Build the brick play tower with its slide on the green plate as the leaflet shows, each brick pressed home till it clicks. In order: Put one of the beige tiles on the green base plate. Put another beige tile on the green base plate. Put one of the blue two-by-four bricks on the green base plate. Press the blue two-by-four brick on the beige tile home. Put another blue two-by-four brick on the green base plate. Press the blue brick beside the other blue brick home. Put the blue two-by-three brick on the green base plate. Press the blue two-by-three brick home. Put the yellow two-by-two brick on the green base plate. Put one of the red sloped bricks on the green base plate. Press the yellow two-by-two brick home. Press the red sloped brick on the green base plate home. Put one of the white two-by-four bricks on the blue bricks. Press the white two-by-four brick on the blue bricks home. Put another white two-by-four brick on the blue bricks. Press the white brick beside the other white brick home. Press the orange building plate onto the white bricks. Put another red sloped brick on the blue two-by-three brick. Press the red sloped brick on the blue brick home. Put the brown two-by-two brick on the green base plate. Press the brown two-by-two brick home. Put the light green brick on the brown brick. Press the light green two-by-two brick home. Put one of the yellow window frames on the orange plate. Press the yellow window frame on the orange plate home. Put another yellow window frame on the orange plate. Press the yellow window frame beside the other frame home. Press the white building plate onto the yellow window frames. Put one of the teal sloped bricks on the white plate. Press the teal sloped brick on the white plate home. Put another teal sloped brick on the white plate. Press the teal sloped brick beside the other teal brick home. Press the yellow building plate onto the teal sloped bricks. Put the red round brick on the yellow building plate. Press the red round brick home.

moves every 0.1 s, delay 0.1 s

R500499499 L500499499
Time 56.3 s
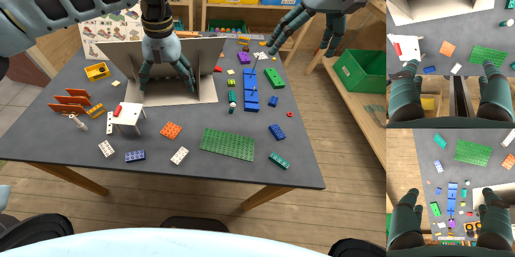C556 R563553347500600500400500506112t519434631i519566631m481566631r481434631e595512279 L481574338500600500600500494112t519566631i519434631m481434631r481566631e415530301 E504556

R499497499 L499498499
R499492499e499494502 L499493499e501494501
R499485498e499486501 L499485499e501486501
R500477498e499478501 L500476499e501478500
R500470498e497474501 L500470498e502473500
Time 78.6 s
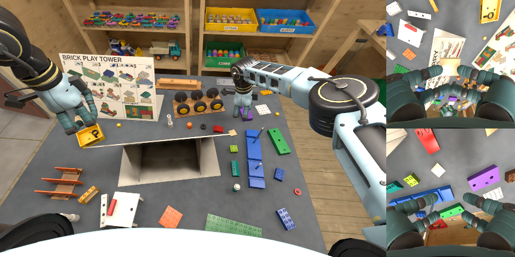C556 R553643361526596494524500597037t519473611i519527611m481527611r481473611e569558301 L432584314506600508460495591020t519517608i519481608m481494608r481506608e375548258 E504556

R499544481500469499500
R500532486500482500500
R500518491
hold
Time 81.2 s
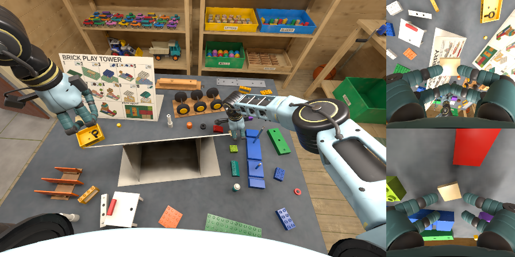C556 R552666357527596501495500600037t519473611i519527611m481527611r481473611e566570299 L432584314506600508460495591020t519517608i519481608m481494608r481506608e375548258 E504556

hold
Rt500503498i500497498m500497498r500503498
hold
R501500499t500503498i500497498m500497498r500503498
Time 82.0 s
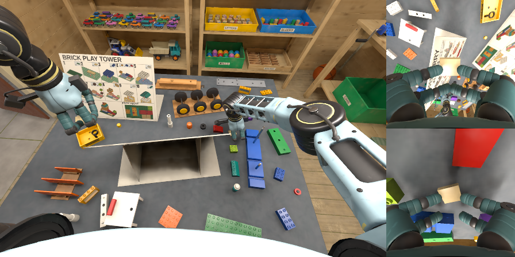C556 R552666357527596501495500600025t519480609i519521609m481520609r481480609e566571299 L432584314506600508460496591020t519517608i519481608m481494608r481506608e375548259 E504556

Rt500499500i500501500m500495500r500505500
Rm500495500r500505500
Rm500495500r500505500
Rm500495500r500505500
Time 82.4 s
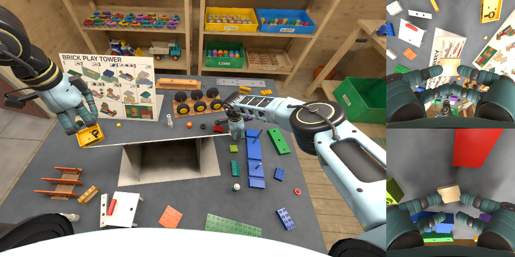C556 R552666357527596501495500600026t519479609i519522609m481515609r481485609e566571299 L432584314506600508460496591020t519517608i519481608m481494608r481506608e375548259 E504556

Rm500495500r500505500
Rm500495500r500505500
Rm500495500r500505500
Rm500495500r500505500
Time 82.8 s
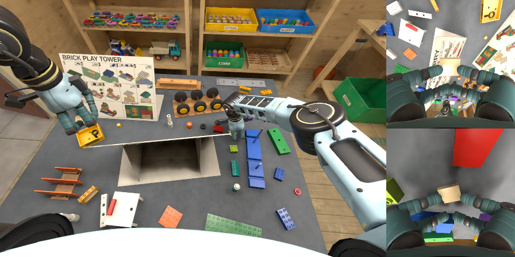C556 R552666357527596501495500600027t519479609i519522609m481509609r481491609e566571299 L432584314506600508460496591020t519517608i519481608m481494608r481506608e375548259 E504556

Rm500495500r500505500
Rt500502499i500497499m500499499r500501499
Ri500497498r500501498
Rt500503499i500496498m500499498
Ri500497499
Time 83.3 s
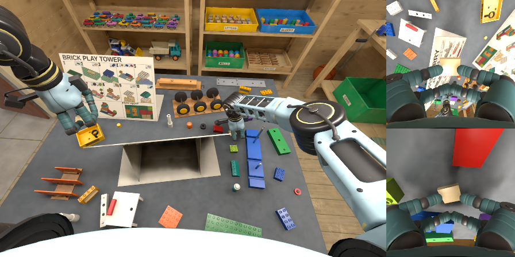C556 R552666357527596501495500600024t519480608i519521609m481507609r481493609e566571299 L432584314506600508460496591020t519517608i519481608m481494608r481506608e375548259 E504556

hold
hold
R501497498
R501494498
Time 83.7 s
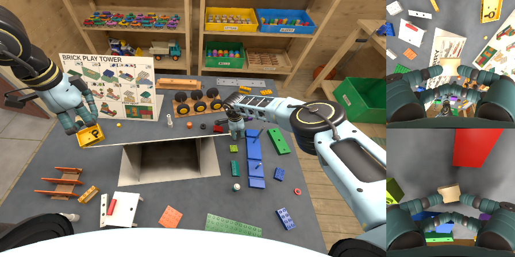C556 R552666357527596501495500600023t519481608i519521609m481507608r481493608e566571299 L432584314506600508460495591020t519517608i519481608m481494608r481506608e375548259 E504556

R501491498
R501488499i500498499m500498499r500502499
R501485499t500504501i500496501m500497501r500503501
R501482499
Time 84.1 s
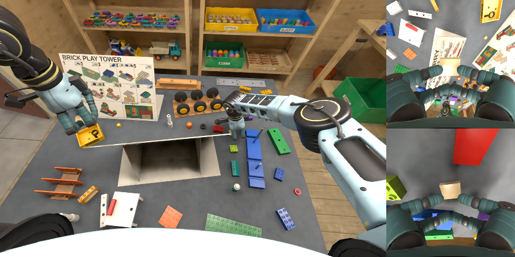C556 R552663357527596501495500600019t519482608i519518608m481507608r481493608e568568300 L432584314506600508460496591020t519517608i519481608m481494608r481506608e375548258 E504556

R500474498500501500500t500504501i500496501
R501465498500504500500t500505500i500496500
R502453497500511500500t500505500i500495500
R502460497500512500500t500505500i500495500
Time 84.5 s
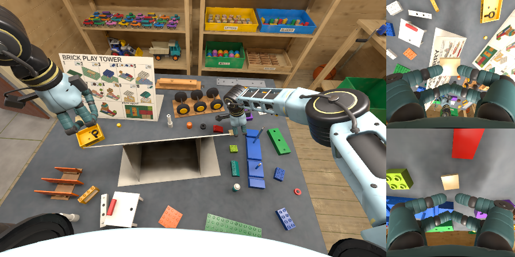C556 R552654356528596501498500600009t519488609i519513609m481506611r481494611e573560300 L432584314506600508460496591020t519517608i519481608m481494608r481506608e375548258 E504556

Rt500505500i500495500
R501491498t500505500i500495500
Rt500504500i500495500
Rt500500499i500499500m500497498r500503498
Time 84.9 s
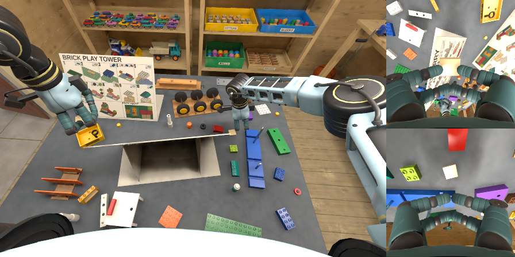C556 R552646356527596498507500600000t519494609i519508609m481506611r481494611e575557301 L432584314506600508460496591020t519517608i519481608m481494608r481506608e375548259 E504556

R500502499500499501500t500500499i500499499m500496497r500504497
R499511500501497507500t500495500i500505500m500503499r500497499
R499520501501494512500t500487502i500513502m500514501r500486501
R500526501501493515500t500483502i500518502m500520501r500480501
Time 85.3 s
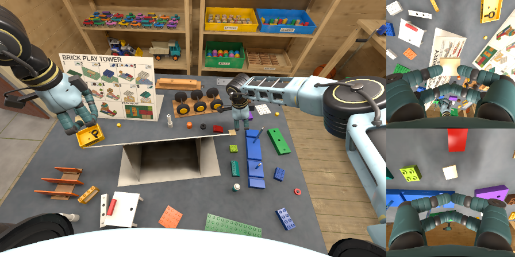C556 R552648356524597499505500600002t519491609i519509609m481508610r481492610e576559300 L432584314506600508460496591020t519517608i519481608m481494608r481506608e375548258 E504556

R501525500500494514500t500484502i500515502m500518501r500482501
R501518499500496510500m500511500r500489500
hold
Ri500502500
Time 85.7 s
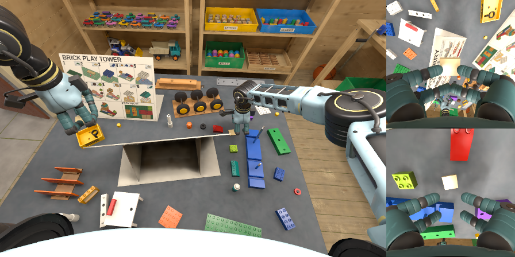C556 R551656357510600500499500600035t519474612i519525612m481526611r481474611e578563298 L432584314506600508460495591020t519517608i519481608m481494608r481506608e375548258 E504556

hold
hold
R501501499
R501507498
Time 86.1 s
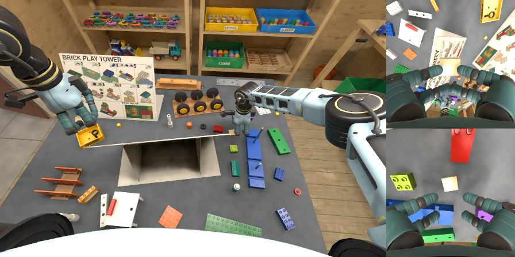C556 R551656357509600500498500600037t519473612i519527612m481527611r481473611e579563298 L432584314506600508460495591020t519517608i519481608m481494608r481506608e375548258 E504556

R501514498
R500519498500499500500
R500520499
R501518499
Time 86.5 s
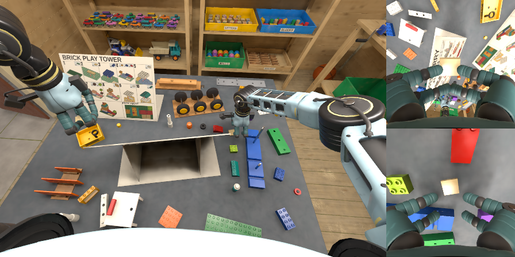C556 R551662357509600500498501600037t519473612i519527612m481527611r481473611e576567298 L432584314506600508460495591020t519517608i519481608m481494608r481506608e375548258 E504556

R501515499
R501511499
R501508499
R500505499
